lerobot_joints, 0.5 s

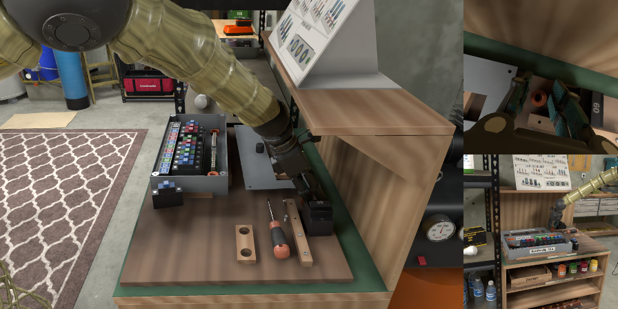R joints 122 27 28 87 -90 -41 -98, 951 -322 59, 46 -21 -86, -42 -91 0, 40. Torso joints 644. Camera 471 -845 558, 38 77 -50, 90 -44 1
{"j1.pos": 121.6, "j2.pos": 27.3, "j3.pos": 28.5, "j4.pos": 86.7, "j5.pos": -90.4, "j6.pos": -41.0, "j7.pos": -97.9, "grip.pos": 36, "t1.pos": 643.9}

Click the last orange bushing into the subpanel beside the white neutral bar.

{"j1.pos": 121.9, "j2.pos": 27.4, "j3.pos": 28.5, "j4.pos": 86.8, "j5.pos": -90.1, "j6.pos": -41.2, "j7.pos": -98.1, "grip.pos": 16, "t1.pos": 643.9}
